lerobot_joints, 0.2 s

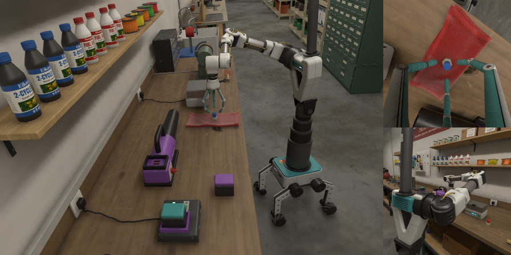R joints 118 18 -105 94 111 -81 -3, 605 9 80, 1 0 -100, 26 96 0, 61, tips 0 -37 200, 32 19 199, -32 19 199. Torso joints 287. Base. Camera 926 1407 861, -10 -84 -53, -98 18 -10
{"j1.pos": 118.3, "j2.pos": 18.1, "j3.pos": -105.2, "j4.pos": 94.3, "j5.pos": 110.9, "j6.pos": -81.5, "j7.pos": -3.1, "grip.pos": 35, "thumb_x.pos": 0.0, "thumb_y.pos": -37.2, "thumb_z.pos": 199.5, "index_x.pos": 31.7, "index_y.pos": 18.9, "index_z.pos": 199.5, "middle_x.pos": -32.3, "middle_y.pos": 18.5, "middle_z.pos": 199.2, "t1.pos": 286.6, "forward.pos": 0.0, "left.pos": 0.0, "turn_left.pos": 0.0}

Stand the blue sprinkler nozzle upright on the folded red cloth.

{"j1.pos": 122.5, "j2.pos": 20.7, "j3.pos": -103.7, "j4.pos": 96.4, "j5.pos": 114.4, "j6.pos": -84.3, "j7.pos": -3.4, "grip.pos": 35, "thumb_x.pos": 0.0, "thumb_y.pos": -37.5, "thumb_z.pos": 199.6, "index_x.pos": 32.0, "index_y.pos": 18.9, "index_z.pos": 199.5, "middle_x.pos": -33.2, "middle_y.pos": 19.2, "middle_z.pos": 199.1, "t1.pos": 286.2, "forward.pos": 0.0, "left.pos": 0.0, "turn_left.pos": 0.0}
